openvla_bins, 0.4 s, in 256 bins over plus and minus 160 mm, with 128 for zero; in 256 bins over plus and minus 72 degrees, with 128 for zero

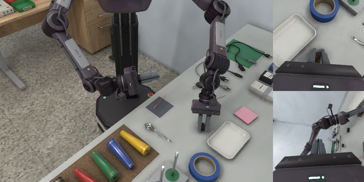R 77 -60 974, 98 -20 -4, 19 81 56, 4. L 284 161 1019, -6 96 27, -99 -8 8, 18. Camera 850, 0 -71 -70

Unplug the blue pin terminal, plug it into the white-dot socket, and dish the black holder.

126 127 130 119 125 129 1 127 128 128 128 128 128 94
